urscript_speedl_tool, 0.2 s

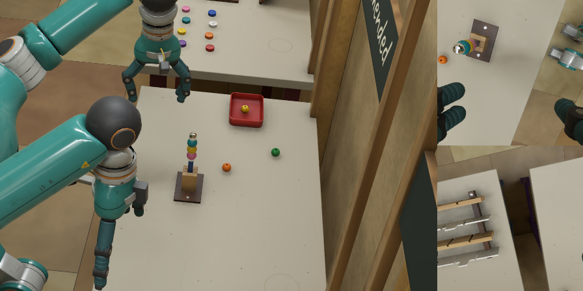R -87 843 714, 0 100 0, 22 0 98, 126, tips 0 -75 146, 12 74 147, -12 74 147. L -55 909 1166, 1 100 0, -98 1 -19, 79, tips 0 49 146, 12 -48 146, -12 -48 147. Base. Camera 1150, 5 66 75, 100 -8 0

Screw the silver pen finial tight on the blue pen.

halt
